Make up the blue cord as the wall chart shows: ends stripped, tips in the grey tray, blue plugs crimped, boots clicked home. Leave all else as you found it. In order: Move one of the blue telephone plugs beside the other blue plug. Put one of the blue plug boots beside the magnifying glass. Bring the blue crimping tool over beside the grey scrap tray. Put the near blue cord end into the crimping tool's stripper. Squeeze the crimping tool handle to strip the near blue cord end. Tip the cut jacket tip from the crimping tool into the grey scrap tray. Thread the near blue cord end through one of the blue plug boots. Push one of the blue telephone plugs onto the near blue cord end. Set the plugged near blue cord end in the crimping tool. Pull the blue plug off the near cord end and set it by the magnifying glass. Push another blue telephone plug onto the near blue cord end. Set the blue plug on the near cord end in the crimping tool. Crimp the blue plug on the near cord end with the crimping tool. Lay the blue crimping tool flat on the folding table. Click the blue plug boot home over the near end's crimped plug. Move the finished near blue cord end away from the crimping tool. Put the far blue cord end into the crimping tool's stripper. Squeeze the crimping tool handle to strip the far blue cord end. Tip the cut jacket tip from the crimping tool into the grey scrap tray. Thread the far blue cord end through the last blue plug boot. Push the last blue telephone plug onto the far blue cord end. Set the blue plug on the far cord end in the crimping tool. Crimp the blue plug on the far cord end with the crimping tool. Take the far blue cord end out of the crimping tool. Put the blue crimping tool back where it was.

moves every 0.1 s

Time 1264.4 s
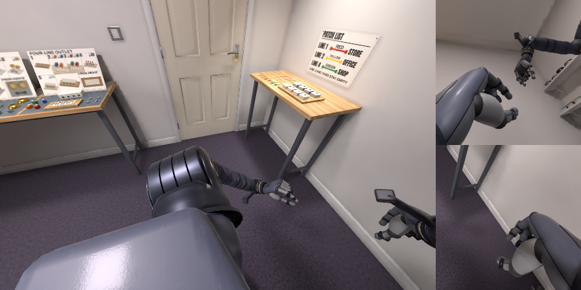C543 R613608287500600499575501566020t515522624i515572625m506544574r490540566l478539560e600574188 L578643323576500435500600500008t515470624i515437625m507457574r490460566l478461560e494615341 E572543

B500500566
B500500560
B500500554
B500500548
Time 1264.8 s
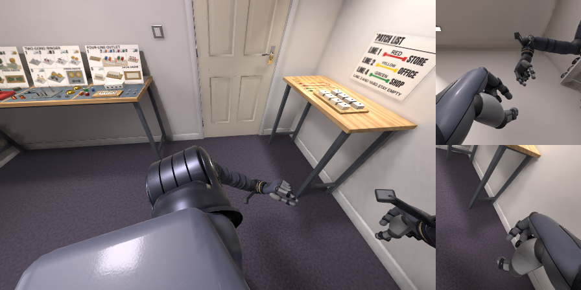C543 R613608287500600499575501566020t515522624i515572625m506544574r490540566l478539560e601574189 L578643323576500435500600500008t515470624i515437625m507457574r490460566l478461560e493615341 E572543

R501500499 L501500499 B500500541
B500500533
B500500525
R500500499 B500500517
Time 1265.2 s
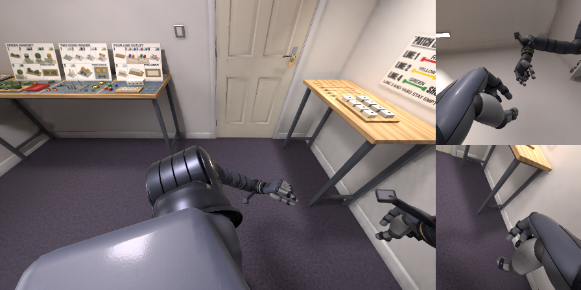C543 R613608287500600499575501566020t515522624i515572625m506544574r490540566l478539560e601574190 L579643323576500435500600500008t515470624i515437625m507457574r490460566l478461560e491615341 E572543

R500500498 L501499499 B500500508
B504500502
B513500500
B526500500
